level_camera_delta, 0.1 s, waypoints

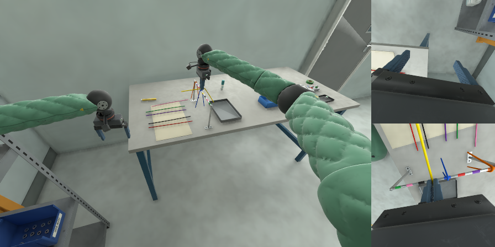R 104 476 862, 0 100 0, -26 1 96, 4. L -339 545 502, 0 100 0, -99 0 -12, 110. Head -7 42. Camera 701, 0 67 74, 100 0 0

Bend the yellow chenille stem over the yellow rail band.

R500516500500500500496 L501500500500500500500
